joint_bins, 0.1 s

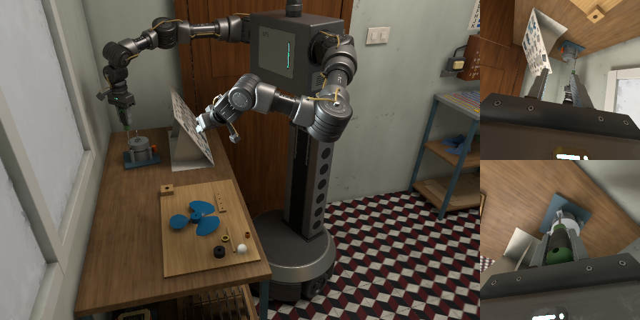R joints 95 20 -118 43 -75 22 -91, 671 -344 225, 0 0 -100, 44 -90 0, 33. L joints 71 42 -62 102 -63 17 60, 530 114 327, 0 -78 -62, 100 0 0, 40. Torso joints 849. Base. Camera 1038 1063 842, -48 -71 -52, -82 57 -2

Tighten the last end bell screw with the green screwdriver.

129 127 125 128 129 131 174 46 129 128 128 128 128 128 128 94 127 128 128 128
